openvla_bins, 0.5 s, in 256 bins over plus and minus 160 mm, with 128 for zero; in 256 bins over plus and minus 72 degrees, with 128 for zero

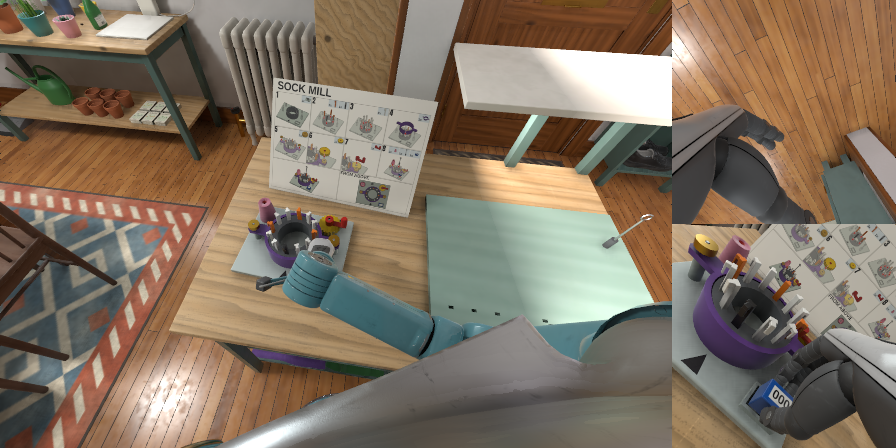R -37 109 659, 0 58 82, 16 -81 57, 21, tips 16 29 124, 21 65 125, 4 64 125. L -248 861 347, 15 92 -36, 18 -39 -90, 96, tips 15 12 123, 21 -106 124, 4 -106 125. Base. Head -21 54. Camera 1427, 0 -59 -81

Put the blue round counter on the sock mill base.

128 130 131 128 128 128 16 128 128 128 128 128 128 128 128 128 128 128 128 128 128 128 255 128 128 128 128 128 128 128 128 128 128 128 128 128 128
